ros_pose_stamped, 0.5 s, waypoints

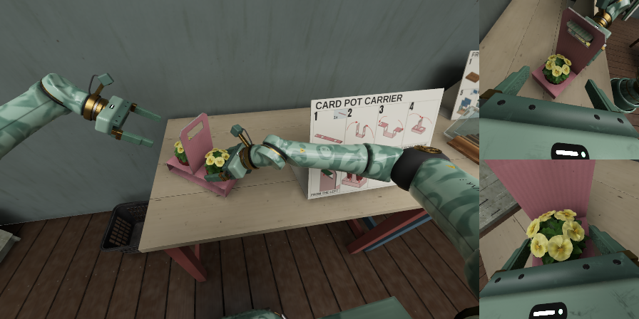R 555 -20 871, 46 67 -58, 82 -57 0, 110. L 635 155 979, -5 -82 -57, -100 6 0, 110. Base. Head -11 47. Camera 180 -16 1290, 67 -14 -73, -20 -98 0
right_pose: {position: {x: 0.5548, y: -0.0198, z: 0.8711}, orientation: {x: -0.786, y: -0.414, z: -0.407, w: 0.213}}
right_gripper: {position: 0.1100}
left_pose: {position: {x: 0.6351, y: 0.1555, z: 0.9787}, orientation: {x: 0.606, y: -0.647, z: 0.317, w: 0.337}}
left_gripper: {position: 0.1096}
base: {forward: 0.0000, left: 0.0000, turn_left: 0.000}
head: {pan: -0.200, tilt: 0.819}

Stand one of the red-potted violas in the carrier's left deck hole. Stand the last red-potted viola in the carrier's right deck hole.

right_pose: {position: {x: 0.5348, y: -0.0477, z: 0.9005}, orientation: {x: -0.787, y: -0.411, z: -0.408, w: 0.211}}
left_pose: {position: {x: 0.6355, y: 0.1558, z: 0.9778}, orientation: {x: 0.606, y: -0.647, z: 0.317, w: 0.337}}
base: {forward: -0.0001, left: 0.0001, turn_left: 0.000}
